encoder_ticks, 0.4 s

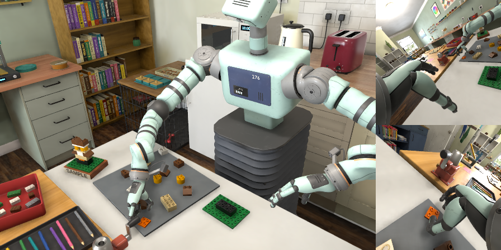R joints 65 23 -46 64 61 -60 55, 655 -19 40, -6 29 -96, 98 20 0, 27, tips 13 12 90, 13 67 92, 5 36 62. L joints 5 74 13 109 125 -63 -2, 465 357 200, 10 -39 -91, -82 48 -30, 81, tips 13 10 103, 18 -89 104, 3 -90 105. Torso joints 194. Base. Camera 1036 581 739, -62 -62 -48, -69 72 -5
2786,2309,1523,2773,2739,1366,2678,27,13,12,90,13,67,92,5,36,62,2099,2885,2201,3283,3473,1335,2020,81,13,10,103,18,-89,104,3,-90,105,194,0,0,2048

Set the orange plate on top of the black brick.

2773,2284,1516,2714,2726,1429,2624,27,13,12,91,13,67,92,5,36,62,2099,2885,2201,3283,3473,1335,2020,81,13,10,103,18,-89,104,3,-89,105,194,0,0,2048
